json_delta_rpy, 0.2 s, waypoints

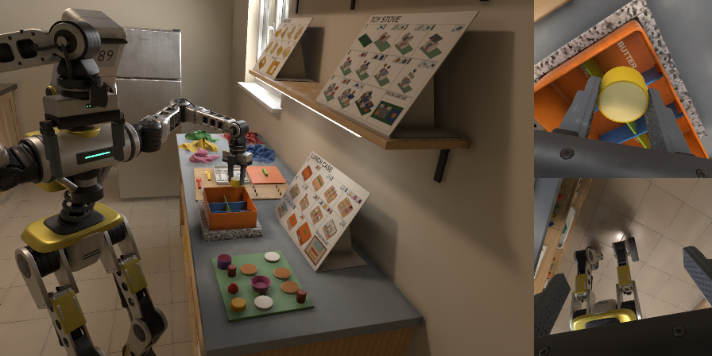R 422 -198 453, 0 0 -100, 0 -100 0, 110. L 203 514 141, 0 0 -100, 99 11 0, 42. Base. Camera 1041 -544 697, -51 78 -37, 82 57 7

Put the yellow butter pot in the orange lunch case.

{"right": {"position": {"x": -0.1, "y": 0.0, "z": 0.1}}, "left": {"position": {"x": 0.9, "y": 0.0, "z": -5.0}, "rotation": {"roll": 0.1, "pitch": 0.0, "yaw": 0.0}, "grip": 0.37}, "base": {"forward": -0.1, "left": 0.0, "turn_left": 0.0}}
